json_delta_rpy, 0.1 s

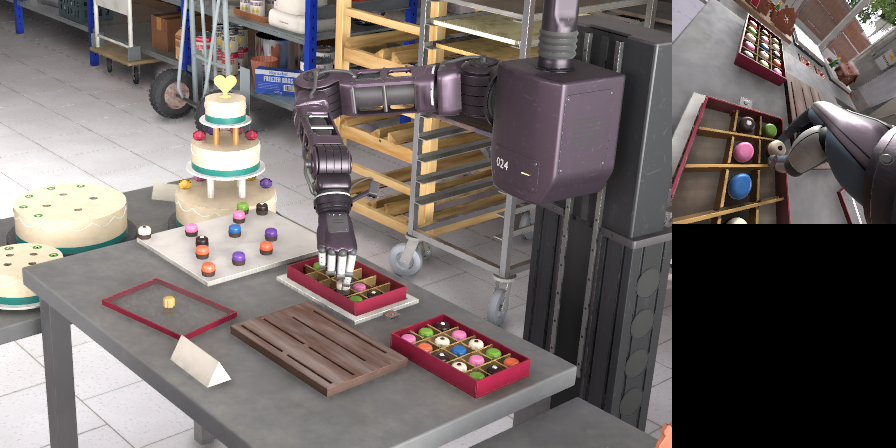R 449 -32 43, 0 0 -100, 38 93 0, 11, tips 13 21 104, 13 54 106, 5 36 60, -8 34 52, -18 33 48. Base. Camera 1372 1408 828, -49 -79 -37, -85 52 3

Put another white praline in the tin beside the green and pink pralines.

{"arm": {"position": {"x": -0.1, "y": 0.1, "z": -0.8}, "grip": 0.00}}
